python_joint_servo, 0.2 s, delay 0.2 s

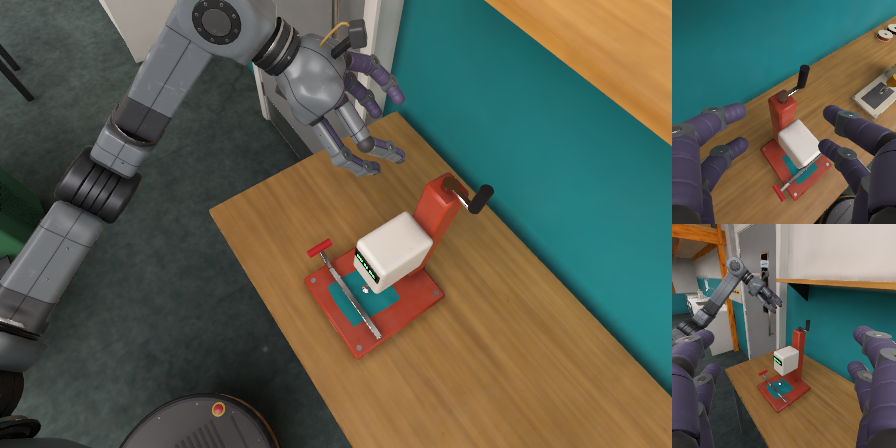R joints 32 48 39 118 -70 88 -102, 417 -299 1451, 63 78 -7, 78 -62 4, 151, tips 22 -87 176, 22 87 176, -22 87 176, -22 -87 176. L joints 91 39 -38 70 -100 93 -101, 753 181 1393, 58 -46 -67, -62 -78 0, 85, tips 22 52 176, 22 -52 176, -22 -53 176, -22 52 176. Torso joints 609. Camera 473 -88 1845, 27 36 -89, 83 -56 3
right.servo_j([0.561, 0.845, 0.688, 2.061, -1.217, 1.537, -1.775])
right.gripper.move(0.151)
right.move_thumb(0.022, -0.087, 0.176)
right.move_index(0.022, 0.087, 0.176)
right.move_middle(-0.022, 0.087, 0.176)
right.move_ring(-0.022, -0.087, 0.176)
left.servo_j([1.594, 0.673, -0.663, 1.221, -1.753, 1.618, -1.761])
left.gripper.move(0.085)
left.move_thumb(0.022, 0.052, 0.176)
left.move_index(0.022, -0.052, 0.176)
left.move_middle(-0.022, -0.053, 0.176)
left.move_ring(-0.022, 0.052, 0.176)
torso.move(0.609)

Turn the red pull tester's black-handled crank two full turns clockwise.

finish()
